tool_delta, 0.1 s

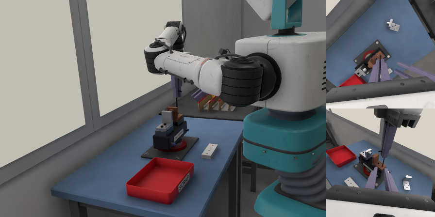R 121 305 1219, -80 57 -16, -19 0 98, 24. L 42 286 1211, 0 100 1, 82 0 58, 4. Base. Camera 1355, -2 27 96, 100 6 0

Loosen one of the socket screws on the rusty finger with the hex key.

R500500500 L502498500500500559496 B500500500
